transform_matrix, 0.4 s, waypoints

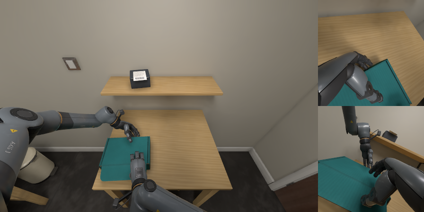R 387 131 883, 47 28 -84, 87 2 50, 66, tips 17 6 123, 27 88 125, 6 89 125, -16 89 121. L 548 154 886, -62 -53 -59, -76 20 62, 83, tips 17 3 123, 28 -96 125, 6 -97 125, -17 -97 121. Base. Head 0 42. Camera 132 0 1521, 74 0 -67, 0 -100 0
right matrix: -0.156 0.866 0.474 0.387 0.961 0.022 0.276 0.131 0.229 0.499 -0.836 0.883; gripper: 0.066; thumb: 0.017 0.006 0.123; index: 0.027 0.088 0.125; middle: 0.006 0.089 0.125; ring: -0.016 0.089 0.121
left matrix: 0.213 -0.759 -0.616 0.548 -0.826 0.196 -0.528 0.154 0.521 0.621 -0.585 0.886; gripper: 0.083; thumb: 0.017 0.003 0.123; index: 0.028 -0.096 0.125; middle: 0.006 -0.097 0.125; ring: -0.017 -0.097 0.121
base: 0.000 0.000 0.000
head: 0.000 0.734

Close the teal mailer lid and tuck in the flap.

right matrix: -0.183 0.808 0.561 0.393 0.961 0.027 0.275 0.131 0.207 0.589 -0.781 0.869; gripper: 0.071; thumb: 0.016 0.002 0.124; middle: 0.006 0.089 0.124
left matrix: 0.214 -0.758 -0.617 0.549 -0.826 0.196 -0.528 0.154 0.521 0.623 -0.584 0.886; middle: 0.006 -0.097 0.124
head: -0.002 0.733
